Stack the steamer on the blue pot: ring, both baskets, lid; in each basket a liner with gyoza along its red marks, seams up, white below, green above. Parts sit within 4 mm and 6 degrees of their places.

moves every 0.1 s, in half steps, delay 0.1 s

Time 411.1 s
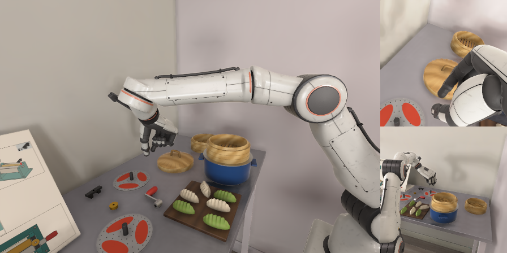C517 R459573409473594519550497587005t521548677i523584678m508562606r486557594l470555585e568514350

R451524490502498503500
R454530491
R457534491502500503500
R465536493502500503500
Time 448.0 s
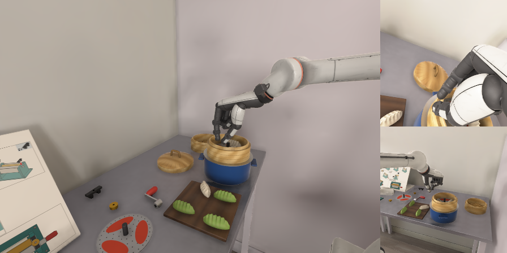C517 R527558400478597507432480570000t522552677i523581678m508562605r486557594l470555585e643500305

R473530475515468498500
R476536477516468495500
R477538479516468495500
R480542482515466493500
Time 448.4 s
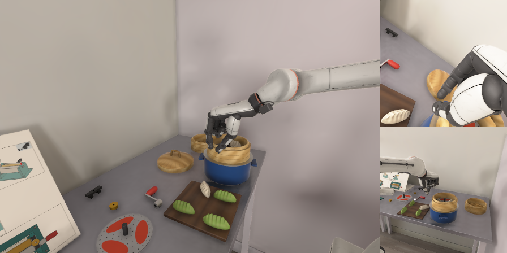C517 R521565395480597514416476548000t522552677i523581678m508562605r486557594l470555585e642500307

R484542486515468493500
R487546487515468493500
R490548487514468492500
R493546493514468492500
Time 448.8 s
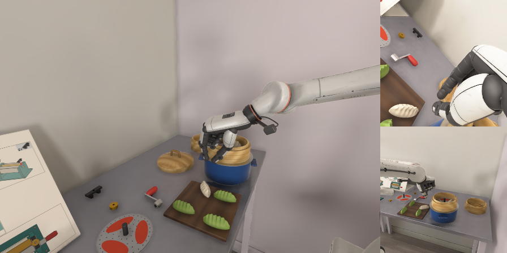C517 R518574392482596521405477523000t522552677i523581678m508562605r486557594l470555585e639499310

R494548494513468490500
R497544495513470490500
R498540497511474491500
R502528499509482495500
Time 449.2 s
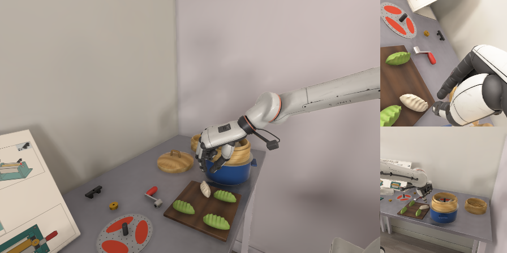C517 R516584391484595527401484498000t522552677i523581678m508562605r486557594l470555585e635497314

R502518499505488497500
hold
hold
R501500502500500500500
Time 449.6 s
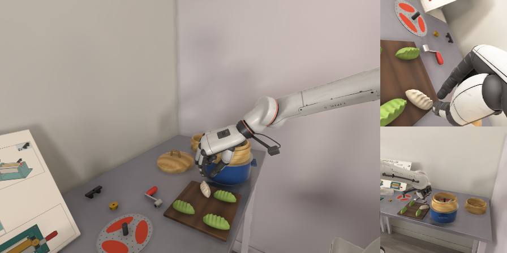C517 R516587391484594530401487490000t522552677i523581678m508562605r486557594l470555585e632497316

hold
R500500500t500497500i500502500
R497504495t500496500i500504500
R493512493t500496500
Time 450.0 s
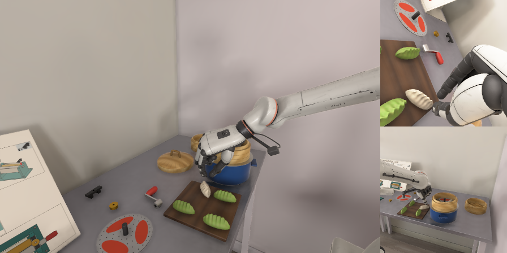C517 R516587391484594530401487490000t521551677i523581678m508562605r486557594l470555585e632497316

R489526490
R488534488
R492530491500500500500
R498520497
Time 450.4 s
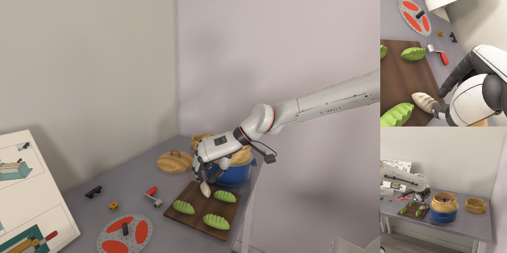C517 R514593389485594530401487490004t521548677i523584678m508562605r486557594l470555585e631497318

R500510500500500500500
hold
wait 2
Rt500506500i500495500
hold
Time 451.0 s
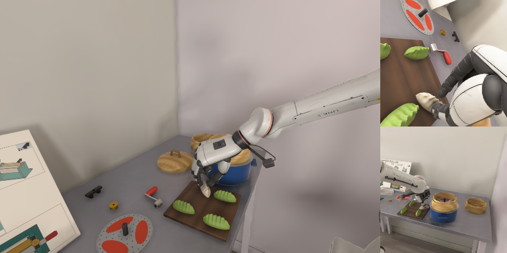C517 R513595389485594530401487490004t521548677i523584678m508562605r486557594l470555585e629496319

Rt500506500i500495500
Rt500505500i501495500
Rt500505500i501495500
Rt500502499i500497499
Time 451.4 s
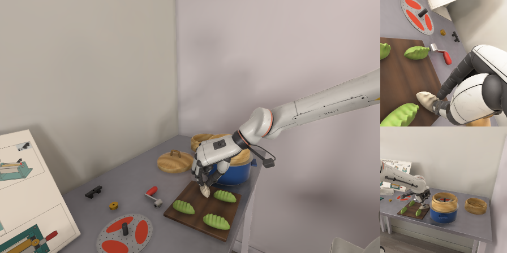C517 R513595389485594530401487490000t521554677i523579679m508562605r486557594l470555585e629496319

Rt500503498i500496498m501500497r500500497l500501498
Rm501500495r500500496l501500496
Rt501506499i501495499r500500496l501500496
Rm500500496r500500496l501501496
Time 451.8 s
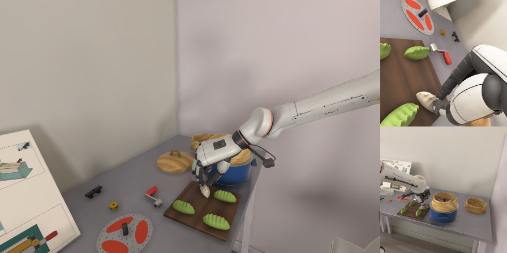C517 R513595389485594530401487490000t521554676i523578678m509562602r486557591l470556583e629496319

hold
Rm500500497r500501497l500501498
hold
R503494501
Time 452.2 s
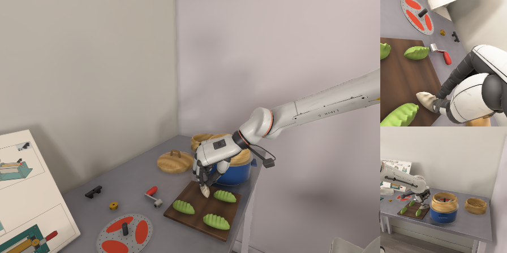C517 R513595389485594530401487490000t522555677i523578679m509562598r486558587l470557578e629496319

R503482501
R500462500500504500500
R500438500500510500500
R501418502499514498500
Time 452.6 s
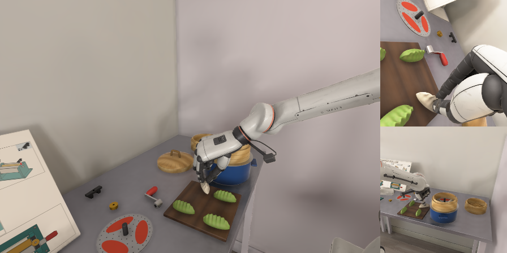C517 R513590389486594530401487492000t522555677i523578679m509562597r486558587l469557578e631497317

R504406507501516497500
R508402516501520497500
R511404526499520498500
R514410538499518498500
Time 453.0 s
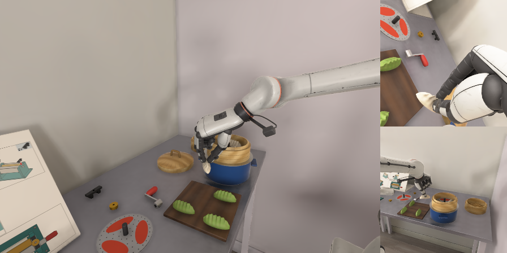C517 R515570391491595531401488505000t522555677i523578679m509562597r486558587l469557578e636498314

R521416553501518497500
R527430566501520497500
R531446577501520497500
R535462584501518497500
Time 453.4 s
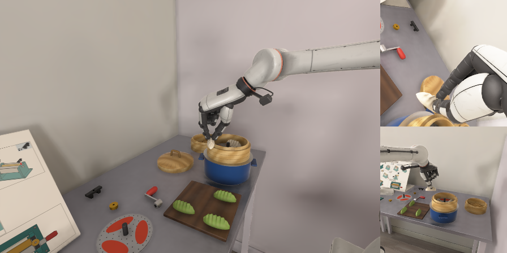C517 R520553403496595532403489520000t522555677i523578679m509562597r486558587l469557578e635497314

R539474589501518497500
R536494586502518499500
R530518571502516499500
R521532548501512497500
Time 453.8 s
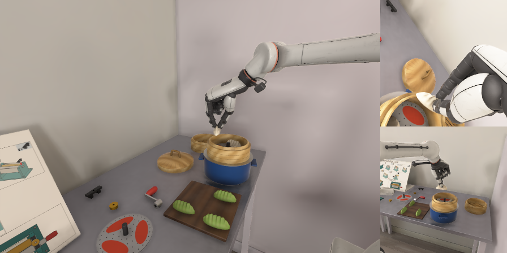C517 R528550421501595531406490532000t522555677i523578679m509562597r486558587l469557578e629496317

R509530523503508498500
R503524508503506498500
hold
hold
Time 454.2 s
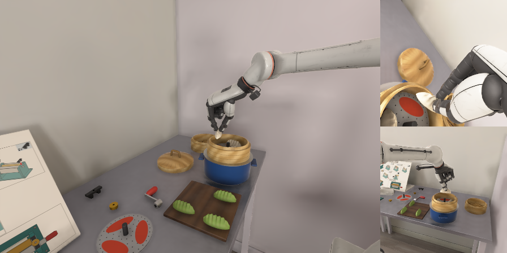C517 R530555426504595531408491538000t522555677i523578679m509562597r486558587l469557578e627496319

hold
R502504499501498502500
R502510499
R503522498501496502500
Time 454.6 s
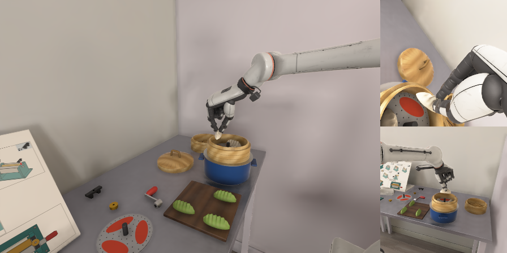C517 R530556426503595532408491537000t522555677i523578679m509562597r486558587l469557578e627496319

R502530499501494502500
R502536499500492504500
R502536499500492504500
R503536498501494502500
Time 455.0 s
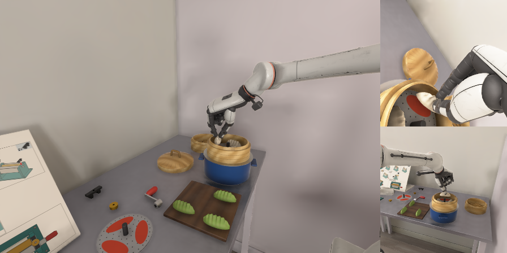C517 R530563426500594533406489533000t522555677i523578679m509562597r486558587l469557578e627496319

R502532499
R503524501
R503514501
R502504499
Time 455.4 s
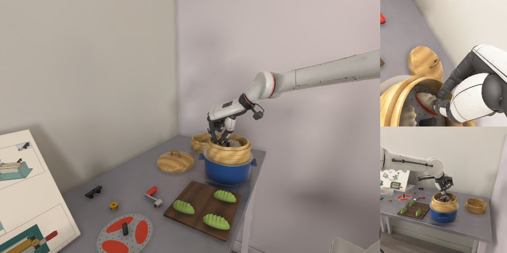C517 R530569426499594533406488531000t522555677i523578679m509562597r486558587l469557578e627496319

hold
R500502500
hold
Rt500503499i500496499
Rt500501500i500499500
R500500500t500499500i500501500
Rt500499500i500501500
Rt500498500i500502500
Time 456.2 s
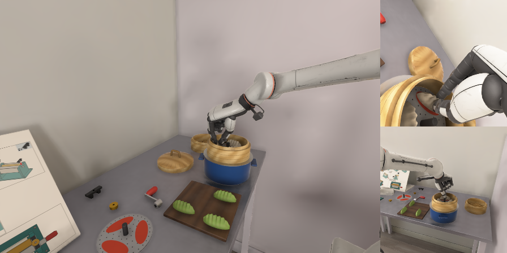C517 R530569425499594533406488531000t521555677i523578679m509562597r486558587l469557578e627496319

Rt501497500i500503500
Rt501497500
Rt501497500
hold
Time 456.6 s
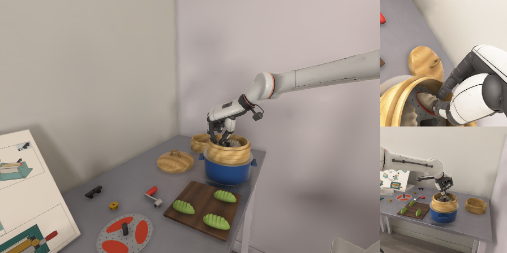C517 R530570426499594533406488531000t522552677i523581679m509562597r486558587l469557578e627496319

Rt500498500i500502500
hold
R503496501i499502500
hold
R500496500t500501500m500500501r500500501l500500501
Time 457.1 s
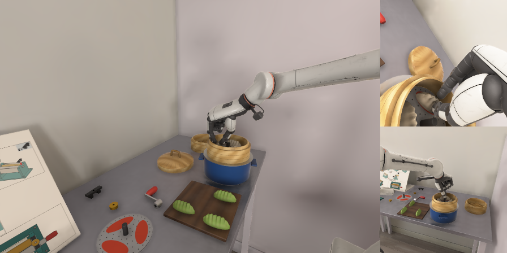C517 R530569426499594533406488531001t522550677i523582679m509562597r486558587l469557578e627496319

Rt500502500i500499500m500500503r500500503l500500502
Rm500499505
Rr500500503l500500502
Rm499500503r500500503l500500502
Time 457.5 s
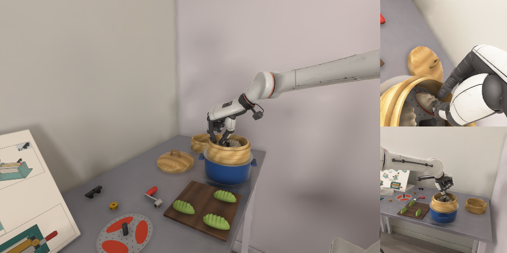C517 R530569426499594533406488531000t522551677i523581679m509561601r486558589l469557580e627496319

Rm499500503r500500503l500500502
R502490499m500501503r500500503l501500502
R502478499
R501454506l501499501
R500430514497498499500l500499501
